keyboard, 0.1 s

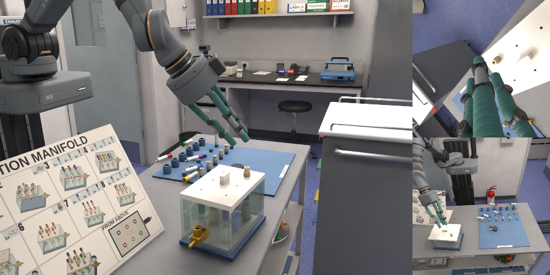R 68 254 781, 59 79 14, -41 44 -80, 29. Base. Camera 509, -1 31 95, 100 3 0

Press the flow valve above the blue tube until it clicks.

> d2 f4 w2 k1 q3 j3
